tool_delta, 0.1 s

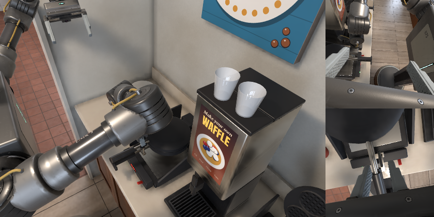R -77 779 647, 17 98 12, 55 0 -83, 32. L -303 355 752, 35 64 -69, -91 4 -42, 110. Camera 1894, 2 67 74, 100 -3 0

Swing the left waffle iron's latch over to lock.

R506502508500501500500 L500501500
